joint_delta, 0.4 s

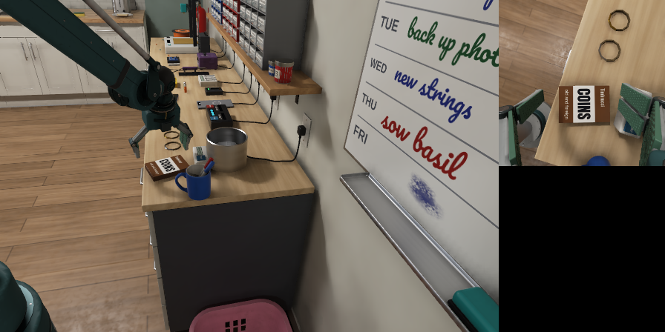R joints -2 13 135 16 80 119, 697 109 74, 17 28 -95, 88 -47 2, 159. Torso joints 21. Camera -28 -674 676, 73 42 -54, 52 -85 5

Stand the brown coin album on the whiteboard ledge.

R506538541488515481492
